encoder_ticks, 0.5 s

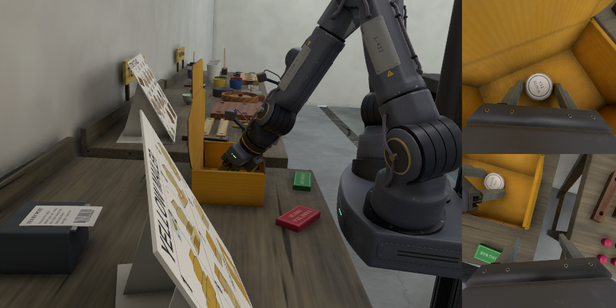R joints -41 8 -29 130 -27 29 3, 380 -161 97, 32 10 -94, 46 -89 6, 81. L joints -58 49 -42 123 -35 -15 44, 472 21 22, 57 -23 -79, -37 -93 0, 67. Torso joints 418. Base. Camera 284 1014 394, 16 -94 -29, -98 -18 5
1584,2143,1715,3530,1736,2379,2086,81,1388,2601,1570,3445,1645,1883,2544,67,418,0,0,2048

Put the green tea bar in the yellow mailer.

1583,2153,1775,3540,1773,2428,1942,71,1419,2418,1651,3430,1584,2069,2524,67,418,0,0,2048
